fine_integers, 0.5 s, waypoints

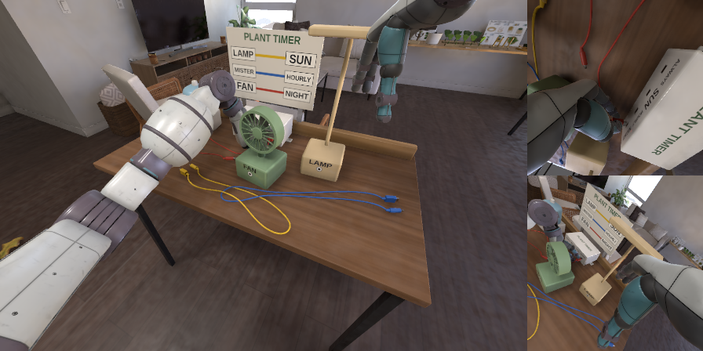R 672 -172 303, 0 0 -100, 100 0 0, 119, tips 21 -14 152, 30 130 154, 6 130 155. L 924 35 56, 43 -82 -38, 40 -21 89, 0, tips 26 -54 151, 28 -79 157, 9 -54 93. Base. Camera 258 5 452, 75 5 -66, 7 -100 0
67226,-17218,30330,-22212,-22201,2,11900,2125,-1354,15192,2996,12955,15362,572,13024,15452,92447,3474,5600,18324,7171,1493,0,2610,-5358,15071,2830,-7927,15720,859,-5415,9261,0,0,0

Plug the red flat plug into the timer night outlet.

67199,-17188,30361,-22217,-22212,2,11900,2125,-1353,15192,2996,12954,15362,572,13023,15453,92044,3372,5241,18340,5486,2856,0,2888,-6757,14465,2813,-6326,15257,858,-5429,9334,3,2,2
